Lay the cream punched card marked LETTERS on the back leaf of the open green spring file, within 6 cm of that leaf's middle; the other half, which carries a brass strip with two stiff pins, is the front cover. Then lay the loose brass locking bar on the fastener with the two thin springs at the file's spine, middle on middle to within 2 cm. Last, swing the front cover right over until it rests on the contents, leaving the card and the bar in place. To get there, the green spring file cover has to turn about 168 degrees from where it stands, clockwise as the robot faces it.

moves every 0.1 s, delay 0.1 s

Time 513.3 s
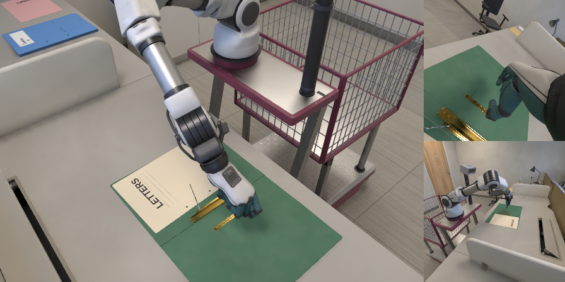C544 R516686384498600501578502437025t516519607i516575608m506543574r490540566e455585470

R536499465500481502500
R535500465500482501500e530540464
R534503466501482501500e536541465
R530506469501484502500e540536469
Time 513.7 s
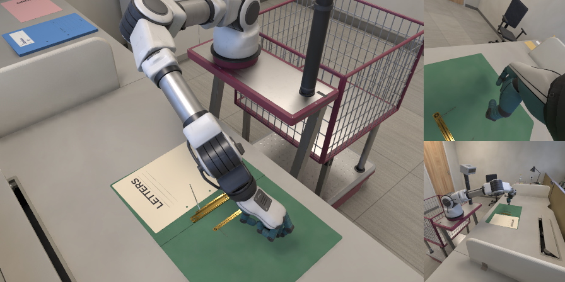C544 R531686368496600501592504461025t516519607i516575608m506543574r490540566e464602455

R529509472500486502500
R526514474500488501500
R522517478500489501500
R519518482500491501500
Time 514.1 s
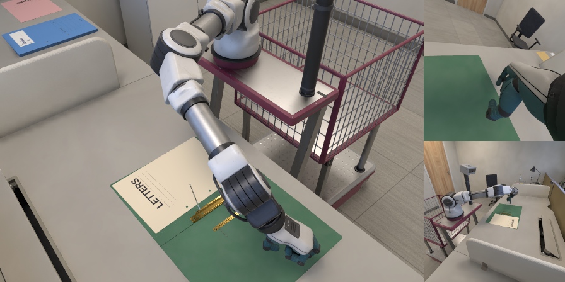C544 R542690356494600502598506481025t516519607i516575608m506543574r490540566e482616443

R512512488499494501500
R506505495
hold
hold
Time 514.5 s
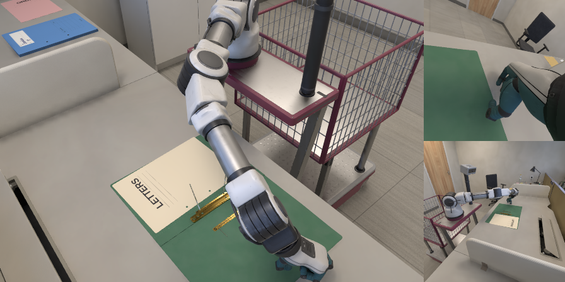C544 R548696350493600501599507491025t516519607i516575608m506543574r490540566e495625438

R500498501
hold
hold
R499497501
hold
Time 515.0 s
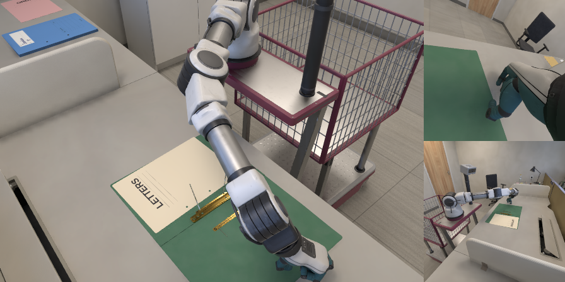C544 R548696350493600501599507491025t516519607i516575608m506543574r490540566e495625438

hold
hold
R500506501
R500513502
R500514502
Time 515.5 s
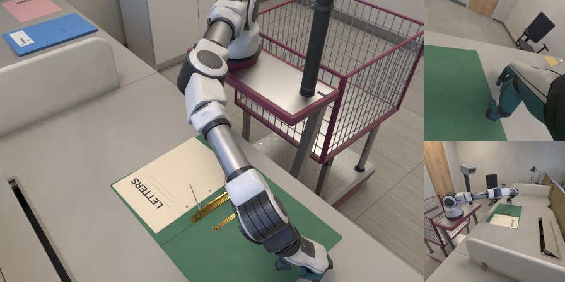C544 R547697350493600501599507490025t516519607i516575608m506543574r490540566e495625438

R500508502
R499503503
R497500505
R496499505
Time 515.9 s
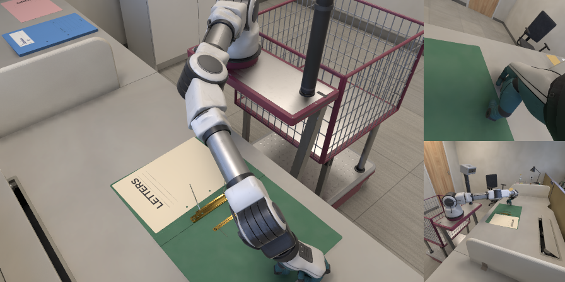C544 R547702351493600501599507490025t516519607i516575608m506543574r490540566e494627438

R496498505
R497498505
R497498505
R498498504
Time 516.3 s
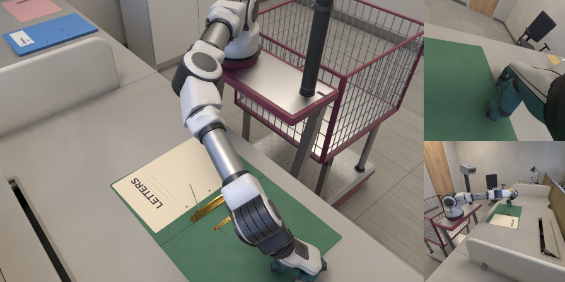C544 R545702353493600501599507490025t516519607i516575608m506543574r490540566e491626439

R499497502
R500495501
R500493501
R500490501i500499499
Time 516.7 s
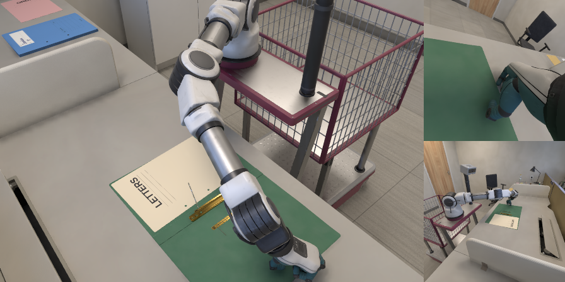C544 R545701353493600501599507490025t516519607i516575608m506543574r490540566e490625439

R500489501
R500489502
R500489502
R500492501
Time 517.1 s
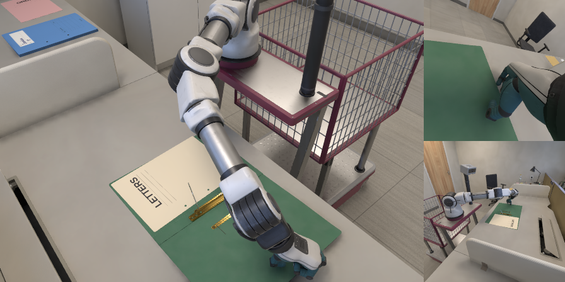C544 R545698354493600501599507490025t516519607i516574607m506543574r490540566e489623440

hold
R500498501
hold
R500496501
R499485502i500500501
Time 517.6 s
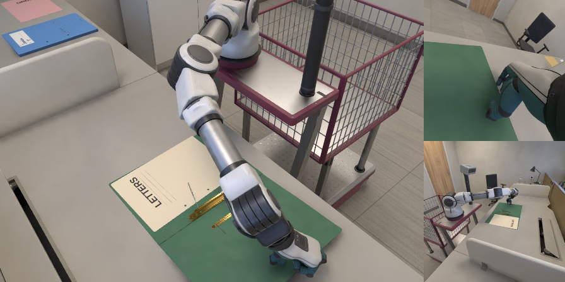C544 R545696354493600501599507490025t516519607i516574607m506543574r490540566e489622440

R498472504e493487504
R496464506
R495463507
R494464509
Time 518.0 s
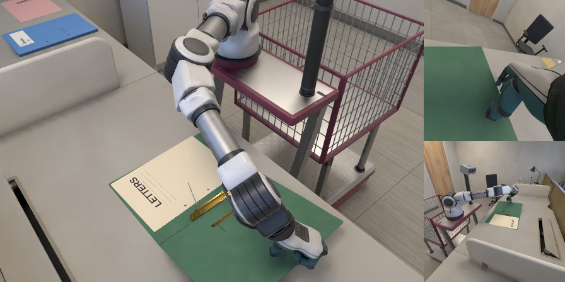C544 R544687355493600500599507490025t516519607i516575608m506543574r490540566e487616441

R493463511i500500499
R491463513
R489464515
R487464517
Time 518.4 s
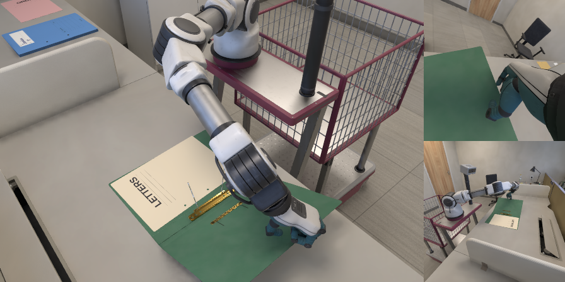C544 R541672359493600500599507490025t516519607i516575607m506543574r490540566e481606445

R486465518e480480515
R485468519
R483469521
R482470523
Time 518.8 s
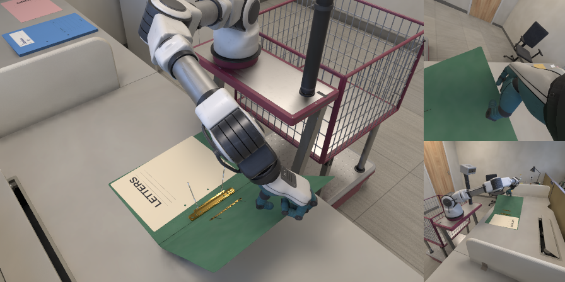C544 R535659366493600500599507490025t516519607i516575607m506543574r490540566e473597452

R481473524
R480475525
R480477526
R479479527
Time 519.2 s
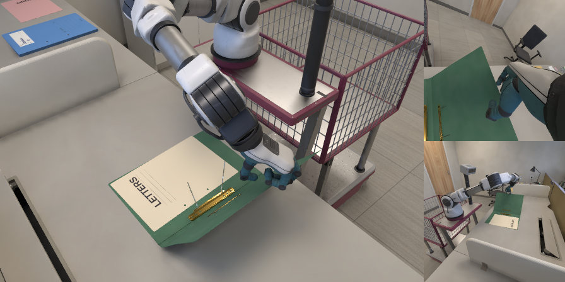C544 R527647376493600500599507490025t516519607i516575607m506543574r490540566e465587461

R478481528
R478485528e478490526
R477487528
R478492527
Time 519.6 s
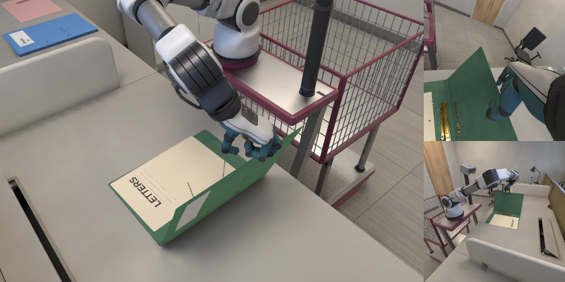C544 R517640387493600500599507490025t516519607i516575607m506543574r490540566e456580473

R478493528
R478496527501500499500
R479499527500500497500
R479501526500500493500
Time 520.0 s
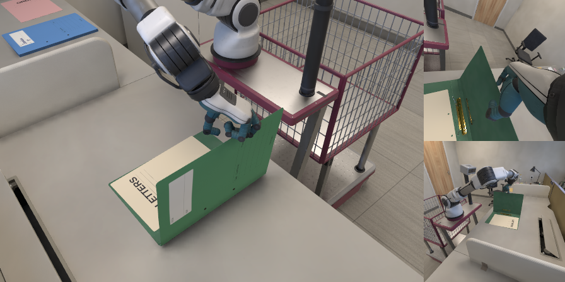C544 R508637398493600500599507490025t516519607i516575607m506543574r490540566e448577485

R480503525500501490500e470519529
R481504523499502488500
R483504520499504489500
R486504517499506491500
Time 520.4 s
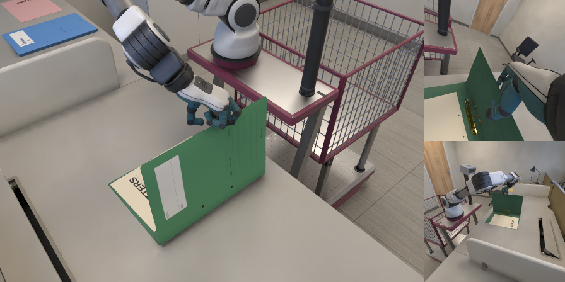C544 R500639409506600499599494489025t516519607i516575607m506543574r490540566e436583497

R488504515499508492500
R489505514499509492500
R489506514499510492500
R489507514499510494500
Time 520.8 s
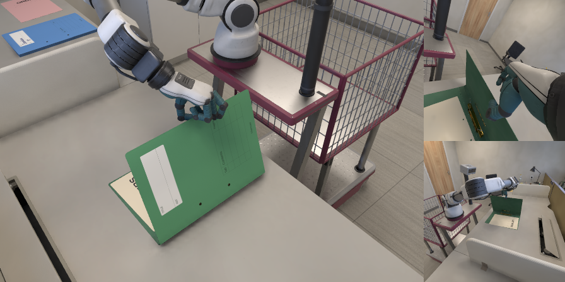C544 R495641415518598496596481479025t516519607i516575607m506543574r490540566e428588509

R489508514499510496500
R489510515499511497500
R489511515499512497500
R488513514499512498500
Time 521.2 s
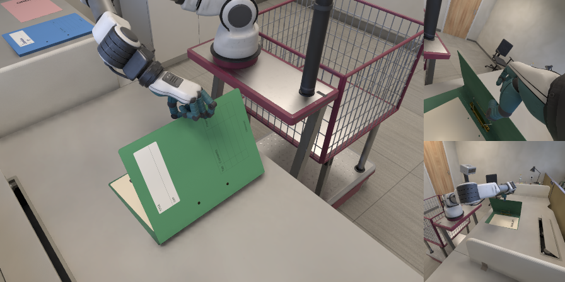C544 R490645421524597491590474465025t516519607i516575607m506543574r490540566e424591522

R488513514499511498500
R489514514499512499500
R490515513499512500500
R490516513500512501500
